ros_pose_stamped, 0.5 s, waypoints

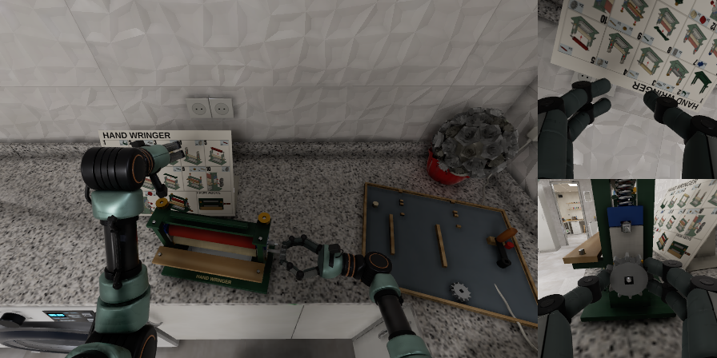R 427 -48 106, 18 98 0, 98 -18 -1, 32, tips 0 -25 145, 12 24 146, -12 25 146. L 589 263 322, 78 8 -62, -27 94 -22, 34, tips 0 26 145, 12 -25 147, -12 -25 147. Base. Head 0 49. Camera 132 0 757, 66 0 -75, 0 -100 0
right_pose: {position: {x: 0.4269, y: -0.0484, z: 0.1059}, orientation: {x: -0.546, y: -0.450, z: -0.543, w: 0.453}}
right_gripper: {position: 0.0324}
right_thumb: {thumb_x: 0.0000, thumb_y: -0.0250, thumb_z: 0.1448}
right_index: {index_x: 0.0115, index_y: 0.0240, index_z: 0.1462}
right_middle: {middle_x: -0.0115, middle_y: 0.0252, middle_z: 0.1461}
left_pose: {position: {x: 0.5891, y: 0.2627, z: 0.3224}, orientation: {x: -0.171, y: 0.883, z: -0.038, w: 0.434}}
left_gripper: {position: 0.0337}
left_thumb: {thumb_x: 0.0000, thumb_y: 0.0257, thumb_z: 0.1449}
left_index: {index_x: 0.0115, index_y: -0.0250, index_z: 0.1467}
left_middle: {middle_x: -0.0115, middle_y: -0.0250, middle_z: 0.1468}
base: {forward: 0.0000, left: 0.0000, turn_left: 0.000}
head: {pan: 0.001, tilt: 0.850}

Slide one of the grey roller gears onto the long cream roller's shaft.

right_pose: {position: {x: 0.4295, y: -0.0349, z: 0.1060}, orientation: {x: -0.547, y: -0.449, z: -0.541, w: 0.454}}
right_gripper: {position: 0.0179}
right_thumb: {thumb_x: 0.0000, thumb_y: -0.0001, thumb_z: 0.1349}
right_index: {index_x: 0.0115, index_y: 0.0047, index_z: 0.1400}
right_middle: {middle_x: -0.0115, middle_y: 0.0035, middle_z: 0.1383}
left_pose: {position: {x: 0.5890, y: 0.2629, z: 0.3224}, orientation: {x: -0.171, y: 0.883, z: -0.038, w: 0.435}}
left_gripper: {position: 0.0342}
left_thumb: {thumb_x: 0.0000, thumb_y: 0.0258, thumb_z: 0.1449}
left_index: {index_x: 0.0115, index_y: -0.0249, index_z: 0.1467}
left_middle: {middle_x: -0.0115, middle_y: -0.0249, middle_z: 0.1468}
base: {forward: 0.0000, left: -0.0001, turn_left: 0.000}
head: {pan: -0.002, tilt: 0.850}
